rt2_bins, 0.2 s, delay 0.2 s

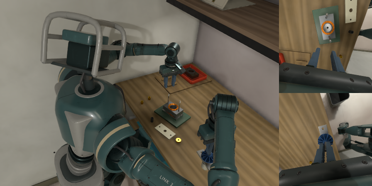R 330 -330 270, 0 0 -100, -98 18 0, 7. L 510 155 177, 1 -1 -100, -98 18 -1, 33. Base. Camera -147 -653 930, 39 68 -62, 87 -50 1

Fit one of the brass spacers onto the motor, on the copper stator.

0 128 128 128 128 128 128 255 128 128 128 128 128 128 179 124 111 150
